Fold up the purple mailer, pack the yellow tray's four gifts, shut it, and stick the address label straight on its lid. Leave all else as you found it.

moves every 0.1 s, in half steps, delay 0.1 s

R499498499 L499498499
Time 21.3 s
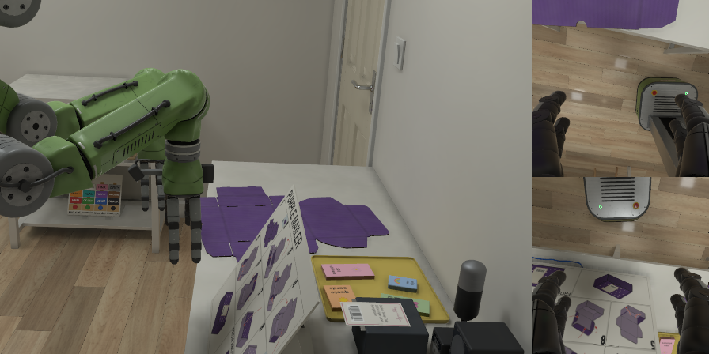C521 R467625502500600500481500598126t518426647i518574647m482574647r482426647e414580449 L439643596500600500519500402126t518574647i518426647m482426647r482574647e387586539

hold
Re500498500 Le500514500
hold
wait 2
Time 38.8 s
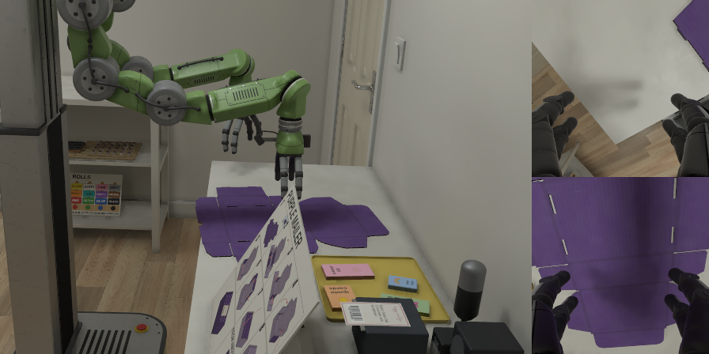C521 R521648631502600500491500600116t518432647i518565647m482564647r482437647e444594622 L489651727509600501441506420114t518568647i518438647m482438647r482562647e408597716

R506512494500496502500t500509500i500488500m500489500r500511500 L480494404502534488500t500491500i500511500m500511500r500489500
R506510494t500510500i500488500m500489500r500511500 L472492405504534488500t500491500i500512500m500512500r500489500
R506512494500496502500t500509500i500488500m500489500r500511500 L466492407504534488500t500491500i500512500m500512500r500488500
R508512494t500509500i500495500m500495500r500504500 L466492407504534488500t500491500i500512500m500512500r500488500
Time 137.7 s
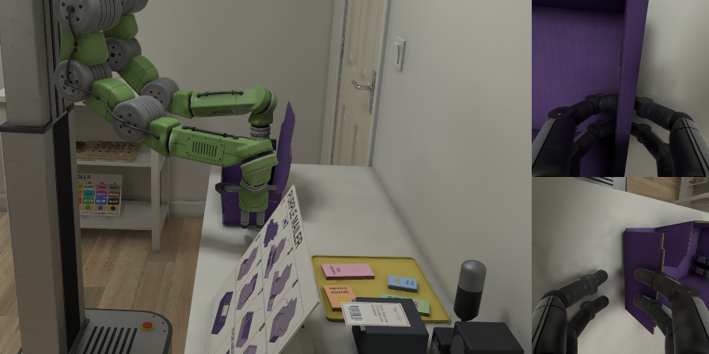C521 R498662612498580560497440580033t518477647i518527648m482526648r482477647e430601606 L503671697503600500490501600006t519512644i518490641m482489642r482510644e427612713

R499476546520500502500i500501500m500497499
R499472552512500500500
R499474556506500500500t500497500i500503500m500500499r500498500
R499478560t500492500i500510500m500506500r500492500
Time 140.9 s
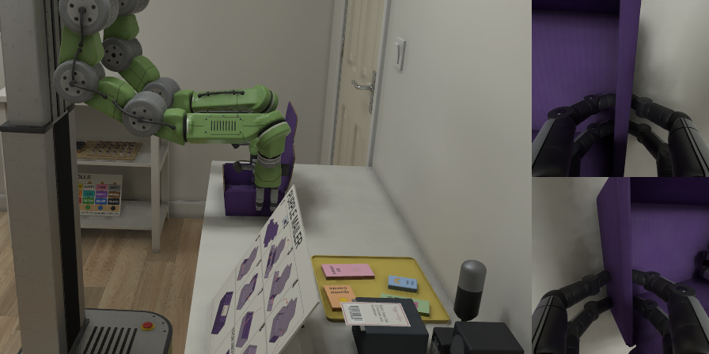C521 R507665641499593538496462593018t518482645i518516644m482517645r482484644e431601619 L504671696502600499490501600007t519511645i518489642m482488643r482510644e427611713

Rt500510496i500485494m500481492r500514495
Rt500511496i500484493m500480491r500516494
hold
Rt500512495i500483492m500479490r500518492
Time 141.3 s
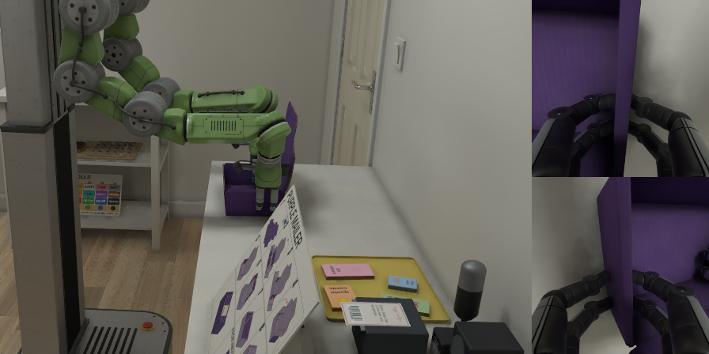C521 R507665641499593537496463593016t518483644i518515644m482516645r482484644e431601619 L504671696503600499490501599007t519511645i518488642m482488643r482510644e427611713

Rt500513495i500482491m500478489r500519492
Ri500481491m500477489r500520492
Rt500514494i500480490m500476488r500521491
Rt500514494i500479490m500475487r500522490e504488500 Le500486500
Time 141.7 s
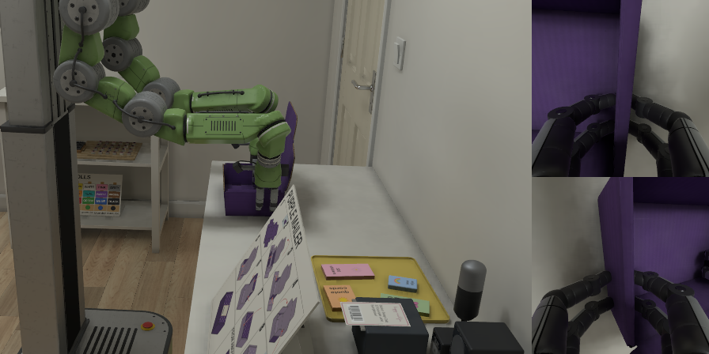C521 R507665641499593537496463593014t518484644i518514644m482515645r482485644e431601619 L504671696503600499490501599007t519511645i518489642m482488643r482510644e427611713

R500502500502498500500t500515494i500478489m500474487 L492514500500500502500
R500504498502496500500t500515493i500478488m500474486r500523489 L486526500502502504500
R500504498t500516493i500477487m500473485r500524488 L486528500502502506500
Ri500476487m500473485r500524488
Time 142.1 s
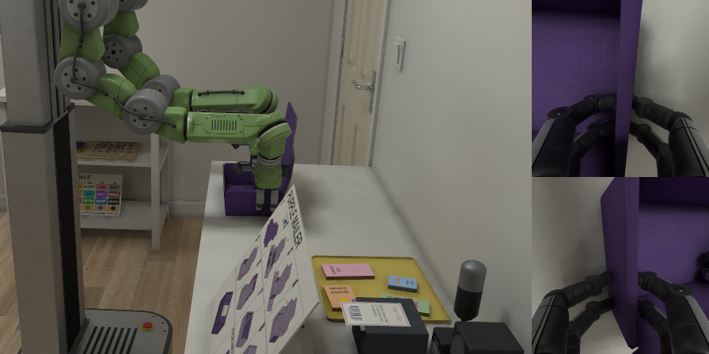C521 R507665641498593537495463593010t518486643i518513644m482513644r482486643e431600619 L504671696502600500491500600007t518511644i518489642m482489643r482511644e427609713

Rt500515493i500475486m500472484r500525488
R500500502t500515493m500472483r500525488
Rt500513494i500479488m500476485r500522490
Rt500509496i500484491m500481489r500517493
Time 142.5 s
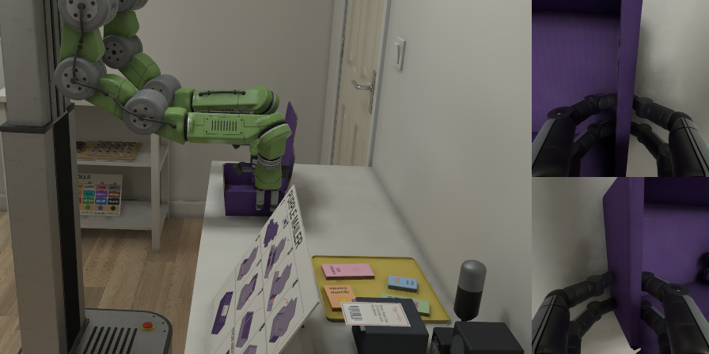C521 R507666640498593537495463593005t518488642i518509643m482509644r482488642e432600619 L504671696501600500491500600007t518512644i518489642m482489642r482511644e428609713

Rt500505498i500490494m500487492r500511496
Rt500502499i500494496m500490494r500507498
R500500502t500501500i500496497m500493496r500505499
R500500500t500500501i500497498m500494497r500504500
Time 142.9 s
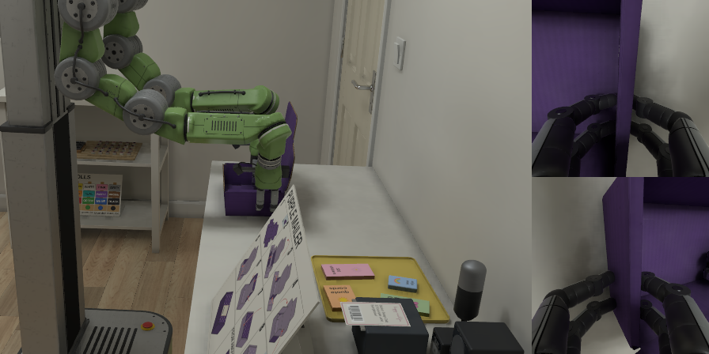C521 R507666641498593537495463593007t518487643i518510643m482510644r482488642e432600619 L504671696501600500491500600007t518512644i518489642m482489642r482511644e428609713

R500502498t500500501i500498499m500495497r500503500
R500502496t500499500i500498499r500502500
R500502496i500498499m500495498r500501501
R500502496t500499500r500500501
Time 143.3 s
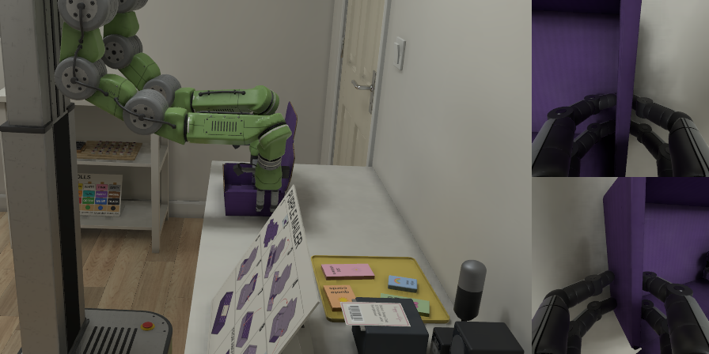C521 R507666640498593538495462592010t518486643i518512643m482512644r482488643e432600619 L504671696501600500491500600007t518512644i518489642m482489642r482511644e428609713

Ri500498499m500495498r500501500
hold
hold
Rm500495498
hold
Ri500498499
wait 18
R500500496508500502500
R500498494518500502500t500508497i500486494m500483492r500512495
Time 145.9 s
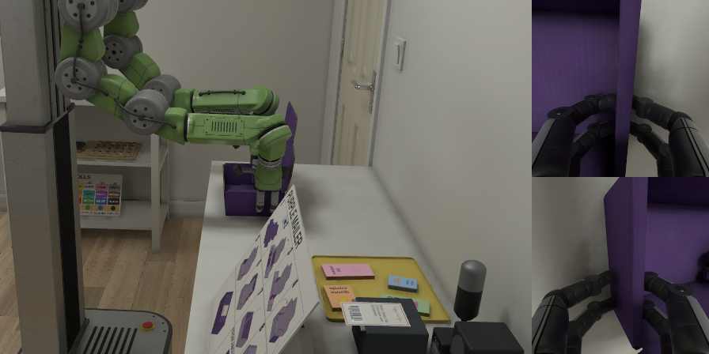C521 R507666640498592538495462592012t518485644i518513643m482513644r482488643e432600619 L504671696501600500491500600007t518512644i518489642m482489642r482511644e428609713

R500496494522500502500t500519490i500471483m500469481r500527484
R500496494522500502500t500523487i500466477m500463474r500533478
R500494494522500502500t500519489i500466477r500533478
R502494496520500500500t500517490i500465476m500463473
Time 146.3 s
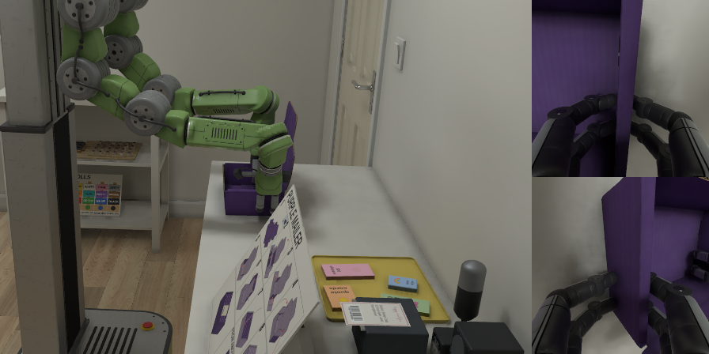C521 R507666640497586550495450586005t518491641i518512643m482512644r482489642e433600616 L504671696501600500491500600007t518512644i518489642m482489642r482511644e428609713

R502494496514500500500t500516491m500462472
R500494498i500464474r500532480
R500494500496500500500m500461471
R500494500488500498500
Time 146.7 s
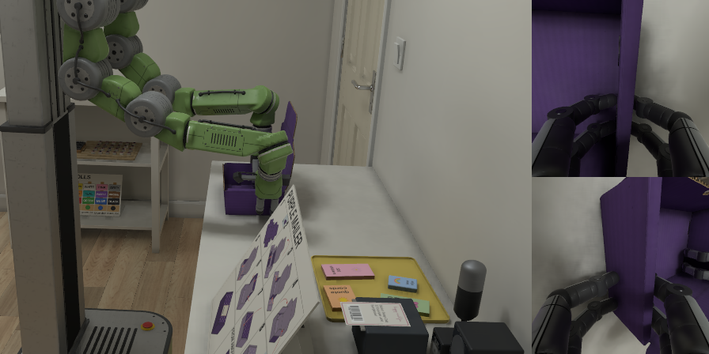C521 R507666640497582557496443582005t518492641i518513644m482513645r482489642e434600615 L504671696501600500491500600007t518512644i518489642m482489642r482511644e428609713

R500494502484500498500t500515492
R500496502482500500500
R502498502482500500500
R502498500482500498500t500517491i500466476m500463473r500533479
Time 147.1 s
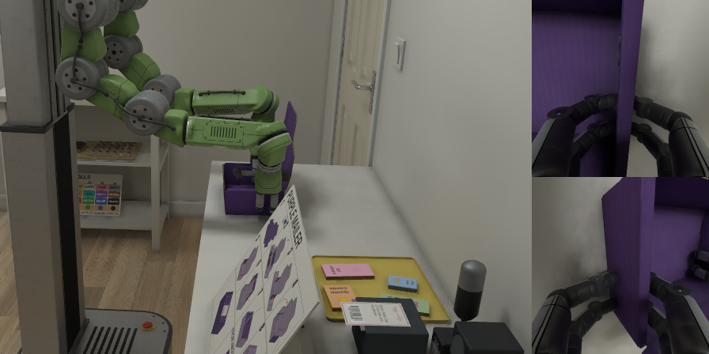C521 R507665640498589546495454589004t518491641i518511643m482511644r482489642e432600617 L504671696501600500491500600007t518512644i518489642m482489642r482511644e428609713

R502496500490500498500
Rt500518490i500468477m500465474
hold
hold
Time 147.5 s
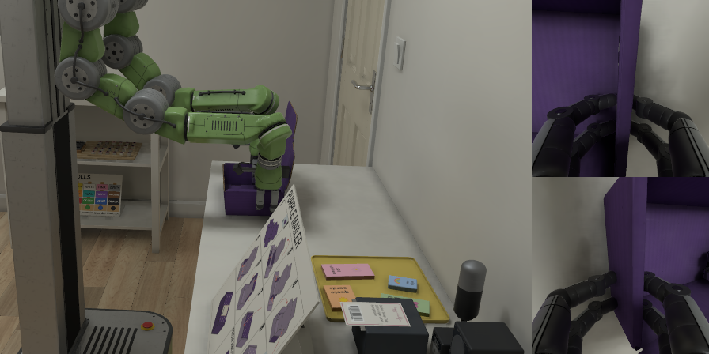C521 R507666640498593537495463593004t518490642i518510642m482510643r482489642e432600619 L504671696501600500491500600007t518512644i518489642m482489642r482511644e428609713

Rt500513493i500474484m500471481r500525485
Rt500507497i500482490m500479488r500518491
Rt500502499i500488494m500484492r500512495
Rt500500501i500492496m500488494r500508497
Rt500499501i500495498m500491496r500505498
Rt500499500i500497498m500494496r500504498
Rt500498501i500499499m500496498r500502499 Lt500498500m500502501r500496499
Rt500497501i500499499m500496498 L488522500t500499500i500500501m500501501r500499500
Ri500499499m500496498r500501500 L490518500500500502500t500501500i500499500m500499500r500501500
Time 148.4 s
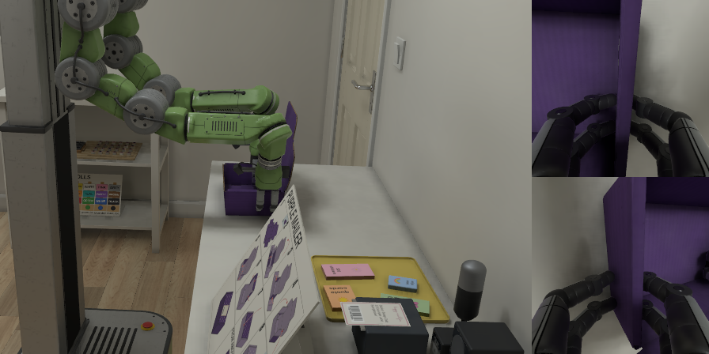C521 R507666640498593538495462592010t518486644i518512643m482511644r482488643e432600619 L504671696501600500491500600007t518512644i518489642m482489642r482511644e428609713

R500498498t500499500i500499500m500497499r500499500 L494514500r500501500
Ri500499500 L496508500500500500500t500502500i500497500m500497500r500502499
Rt500504499i500495499m500493498r500504499 L498502498t500503501i500496501m500496501r500502500
Ri500495499 L500494498t500509501i500492502m500492502r500508501
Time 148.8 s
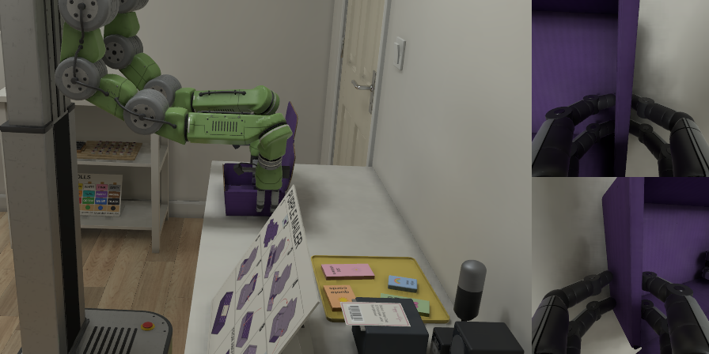C521 R507665640498592538495462592012t518484644i518512643m482512644r482487643e432600619 L504671696501600500491500600009t518513644i518488641m482488642r482513644e428609713

Rt500504500 L500468500t500513502i500486504m500486504r500510502
L498442502i500488504m500485504r500510502
L494428500496500498500t500505501i500491503m500487503
Rr500504499 L490424500494500496500i500495502m500491502r500504501
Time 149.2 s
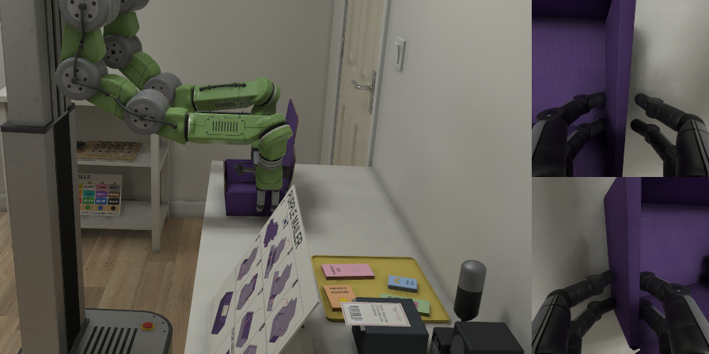C521 R508665640498592538495462592008t518486645i518511644m482511644r482488643e432600619 L504663696502600500491501600035t518525646i518474646m482472646r482522646e428608712

L484420500488502494500m500500501
L480422496482504494500t500498500m500503499r500498500
L476446470474504496500t500496500m500506499r500495500
L473472442468502501500t500496500i500501499m500506499
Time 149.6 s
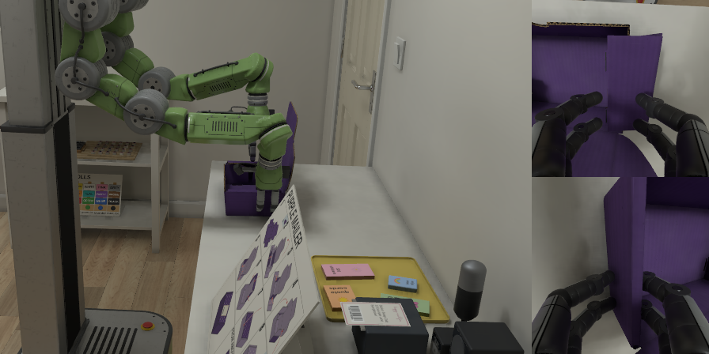C521 R507665640498592538495462592008t518487645i518511644m482511644r482487644e432600619 L501647694506599489493511599038t518525646i518470647m482470647r482524646e424604714

L473486428464502503500t500496500m500505500r500495500e484508502
L475488426462502503500t500496500m500505500r500495500
L475490426462500503500t500496500m500504500r500495500
L475490426462500501500t500496500m500505500r500495500
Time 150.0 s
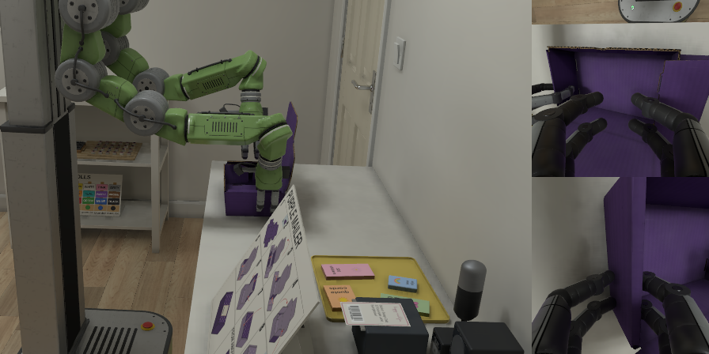C521 R507665640498592538495462592008t518487645i518511644m482511644r482487644e432600619 L496644679505593464494536593032t518519646i518471646m482476646r482518647e419605715

L477498428460502501500t500496500m500505500r500495500
L481500430460502501500t500496500m500504500r500495500
L485504432462500499500t500496500m500505500r500495500
L487508432462500497500t500496500m500505500r500495500
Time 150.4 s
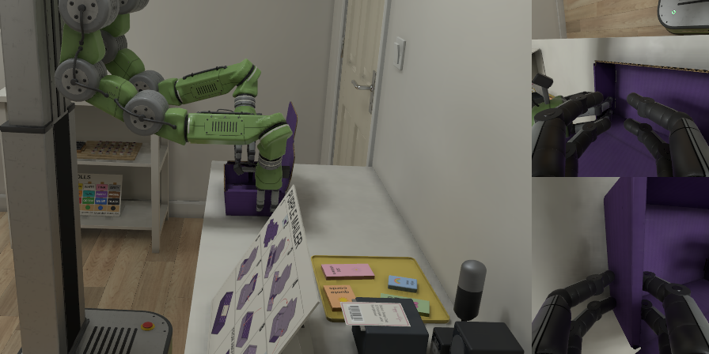C521 R507665640498592538495462592008t518487645i518511644m482511644r482487644e432600619 L491643663504580441494559580027t518514646i518471646m482481646r482512647e415607716

L489512432462500497500t500496500r500495500
L489514430462500497500t500496500m500505500r500495500
L493520426470500498500t500496500m500505500r500496500
L497526426480500498500t500496500m500505500r500497500
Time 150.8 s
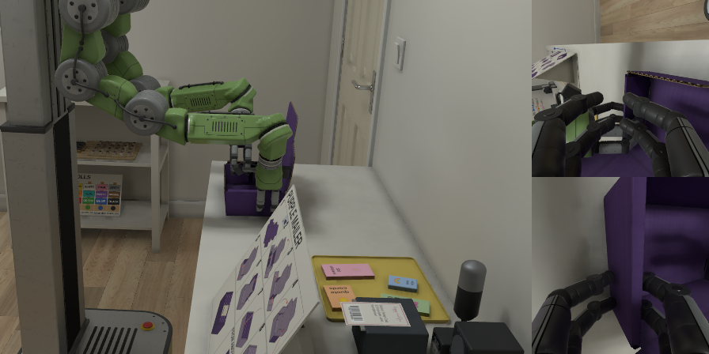C521 R507665640498592538495462592008t518487645i518511644m482511644r482487644e432600619 L489645648505563422496578562022t518509646i518471646m482487646r482506647e412611716

L501532448t500496500m500505500
Rm500495498 L500536476496498498500m500505500
L498534496m500505500
L498530502t500495498i500509499m500509496r500490496
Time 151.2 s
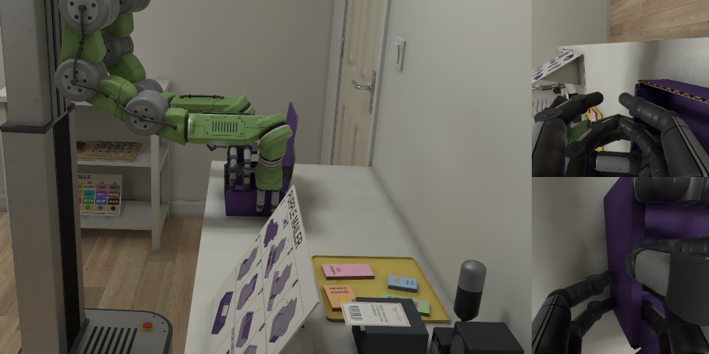C521 R507666640498592538495462592008t518486645i518511644m482511644r482487644e432600619 L489652638506558418496582557017t518505646i518471646m482491647r482504647e413613714

L496532504t500483490i500528490m500528483r500475484
Ri500497499 L496538504t500475483i500543478m500544467r500465471
Rr500505498 L498540504t500477482i500539476m500551459r500466469
Rt500503498i500498499 L496544504t500480485i500536479r500470473
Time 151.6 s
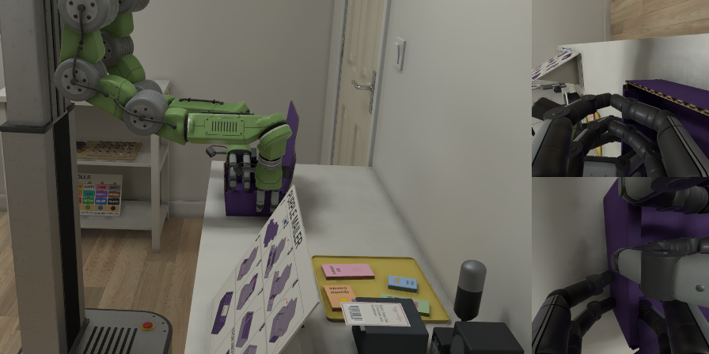C521 R507665640498593538495462592008t518486645i518510644m482510644r482487644e432600619 L490655639507556418497583556000t518493640i518484643m482484649r482491640e412614715

Rm500496499 L496540502t500483487i500537478m500555458r500473476
Lt500487491r500477482
Lr500478484
Li500541476
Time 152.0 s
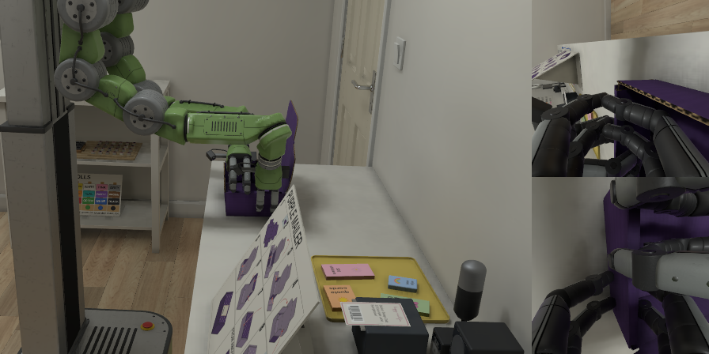C521 R507665640498593538495462592008t518486644i518510644m482510645r482487644e432600619 L490658639507556417497583556000t519486636i518480644m482483649r482486634e413615715

Rr500506498
Lm500556457
Li500543475
R500500502 L494528502
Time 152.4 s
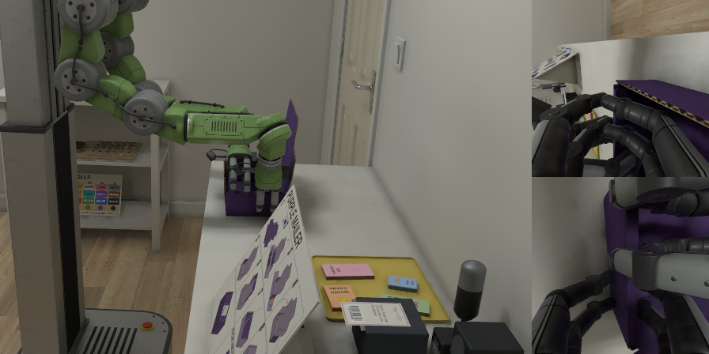C521 R507665640498593538495462592008t518486644i518510644m482510645r482487644e432600619 L490658639506556417496583556000t519485636i518479645m482483649r482487634e413615714

R500504502 L494532502
L494536502t499489492i500545473m500557457r500475483
R498506502 L492534502t499492496i500546472r500477485
R498508502 L492536502r500479486
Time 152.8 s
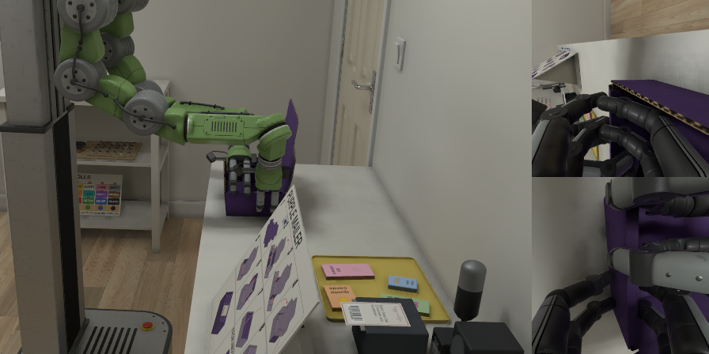C521 R507666640498593538495462592008t518486644i518510644m482510645r482487644e432600619 L490659639507556417497583556000t519481632i518477646m482481650r482482632e413615714

R498508502 L492536502i500547472m500560455
Rm500496498r500505499 Lt500496501r500482488
L490532502
hold
hold
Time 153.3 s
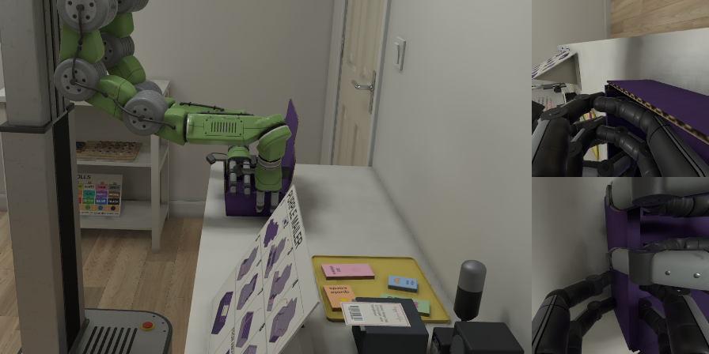C521 R507666639499593538495462592008t518487644i518510644m482510645r482488643e432601619 L490660640507555417498583555000t519479630i518477646m482480650r482479630e413615715

Rt500501500i500499500m500498499r500502500
Rt500499500i500499500m500499500r500500501
Ri500501500m500501500r500499500 Lr500484489
Rt500498500i500502500m500502500r500498500
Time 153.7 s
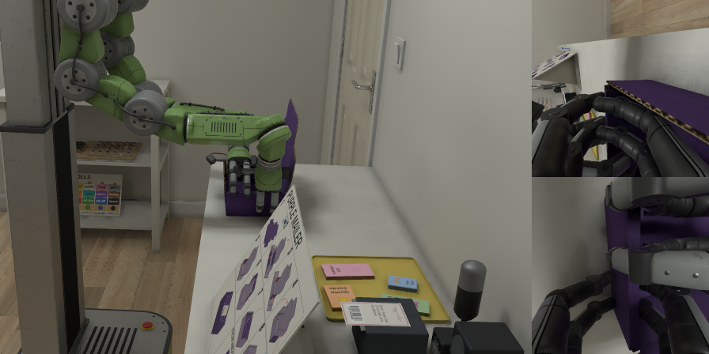C521 R507666640499593538495462592009t518486644i518511644m482511645r482487644e432601619 L490660640507555417497583555000t519478630i518476646m482480650r482479630e413615715

R500504502t500498500i500503500m500502500r500498500
Rt500497500i500503500m500503500r500497500 Lr500484490
Rt500493501i500508501m500509501r500493501
Rt500493502i500509502m500509501r500492502
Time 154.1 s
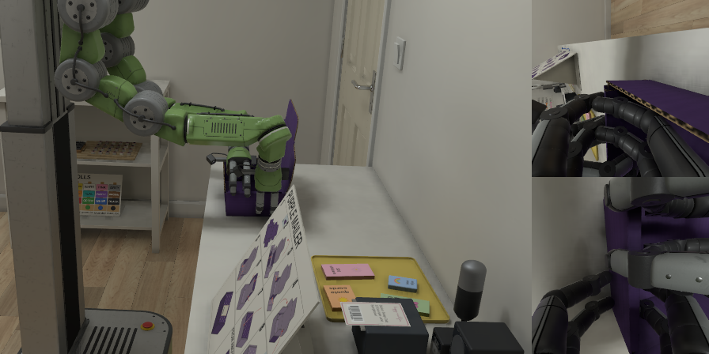C521 R507667640498592538495462592015t518483644i518514644m482514645r482484644e432601619 L490660640507555417497583555000t519478629i518476646m482480650r482479629e413615715

Ri500508502m500508501
hold
Rt500499501i500503501m500503501 Lr500485491
hold
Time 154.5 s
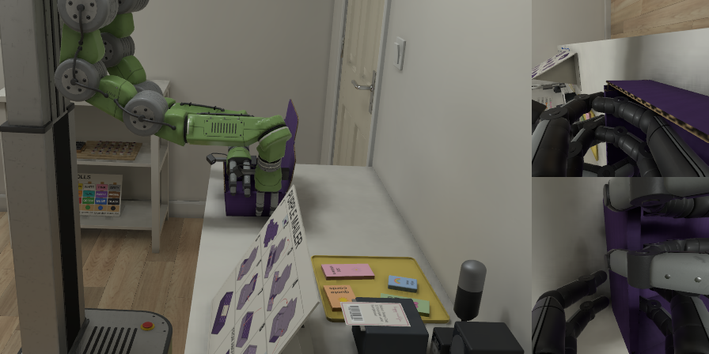C521 R507667640498592538495462592030t518476646i518523646m482523646r482477646e432601619 L490660640507555417497583555000t519478629i518476646m482480650r482478629e413615715

hold
Rr500499501
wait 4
R502502500
hold
hold
hold
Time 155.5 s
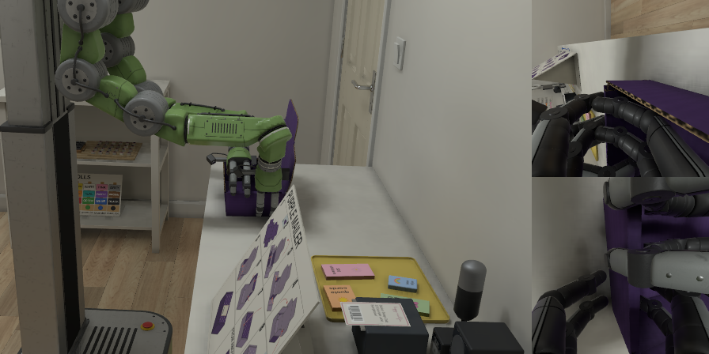C521 R507667640498592538495462592031t518476647i518524646m482524647r482476647e432601619 L490661640506555417497583555000t519478629i518476646m482480650r482478629e413615715

R500498498t500505500i500495500m500495500r500506500
R500496496 L492526502
R500496494t500505500i500495500m500495500r500506500 L492518500
R500496496t500503499i500496499m500496499r500504499 L494508498506502502500
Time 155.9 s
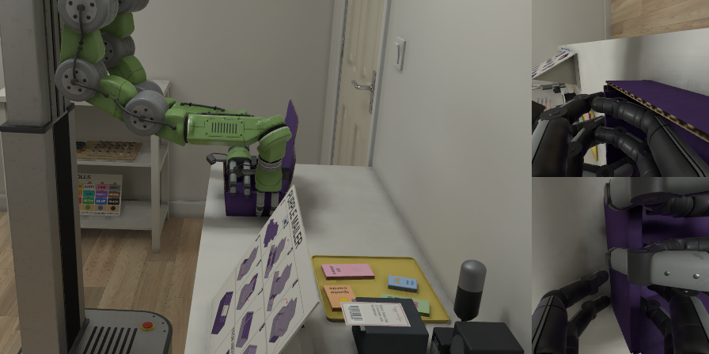C521 R507667640498592538495462592025t518480647i518521647m482521647r482480647e432601619 L490661640506555417497583555000t519477629i518476646m482480650r482478628e413615715

Rt500506498i500491497m500491497r500509497 L494500496504502502500
Rt500501500i500499500m500499500r500501500 L496492496i500547471
Rr500498501 L498484496502502500500i500547471
L500476496t500496500
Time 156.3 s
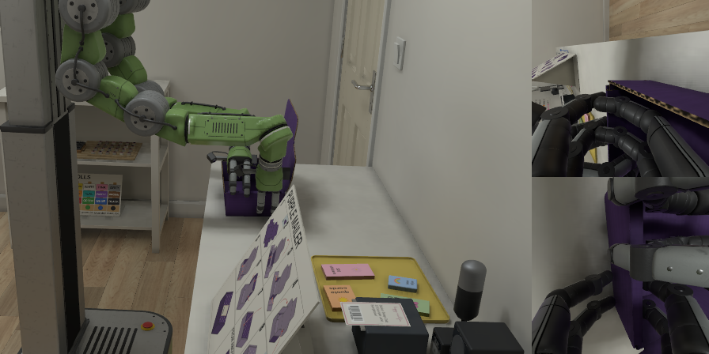C521 R508666639498592538495462592013t518485645i518514645m482515645r482486645e432601618 L490660639505557418496582557000t519480631i518477646m482481650r482478628e414615714

L500474496t500497501r500488494
R498500500 L500476496500502500500t500498501r500489495
Rt501500500 L500474498
L500472500m500558457r500488495
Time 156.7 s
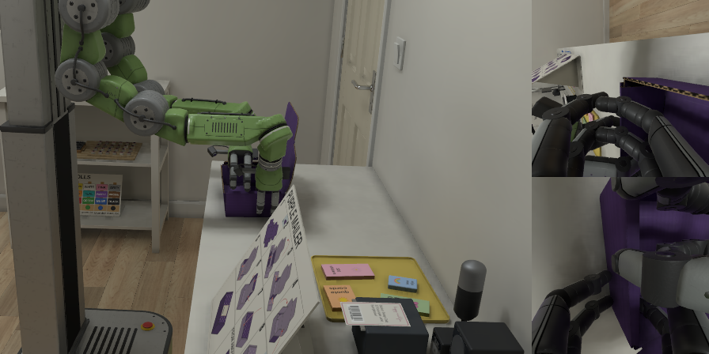C521 R507666639498592538495462592019t518483646i518517646m482518647r482483647e432600618 L490655638504557418498582557000t519481631i518479646m482483649r482480628e414614714

L500470500m500557457
L498472500
Ri500500501 L498480500t500500504i500538478m500551466r500492500
Rm500498500 Lt500504507i500530485m500544475r500498505
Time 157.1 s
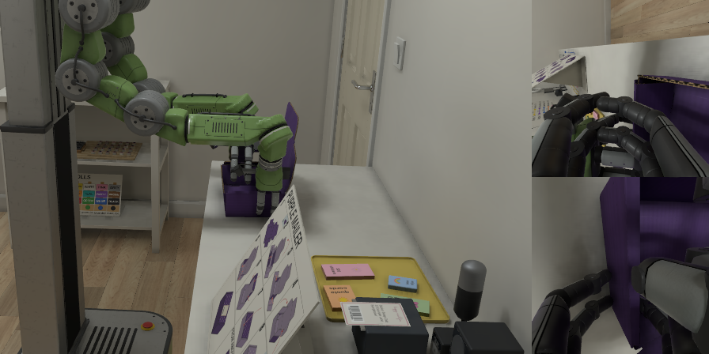C521 R508666639498592538495462592019t519483646i518518646m482519647r482483647e432600618 L490649638503557418498582557000t519482631i518480646m482485649r482481628e415613714

Lt500510509i500521491m500535483r500505509
Rt499500501i500499500 Lt500514512i500511496m500525491r500511513
Lt500517512i500501499m500516495r500517515
Ri500500499m500497499 Lm500516495
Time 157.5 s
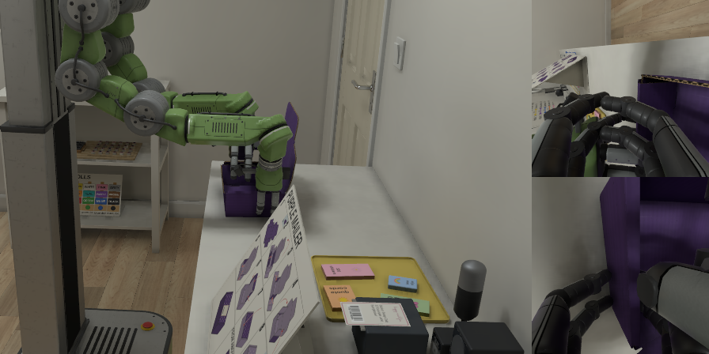C521 R508666639498592538495462592019t519482647i518518647m482519647r482483647e432600618 L490648638503557418498582557000t519487634i518480647m482484650r482486631e415613714

L496500502r500507505
R496500500t500500499 L496498504t500491495i500517493m500528485r500484490
Lt500478486i500534482m500541470r500467475
Rm500497499 Lt500474480i500539474m500547459r500461465
